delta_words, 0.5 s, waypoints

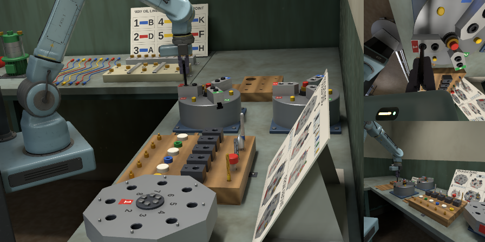R -28 440 1685, 0 100 -1, 100 0 -5, 7. Base. Camera 622, -3 35 94, 100 9 0

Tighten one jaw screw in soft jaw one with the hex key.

R left 6 cw 65 close 7 B500500500
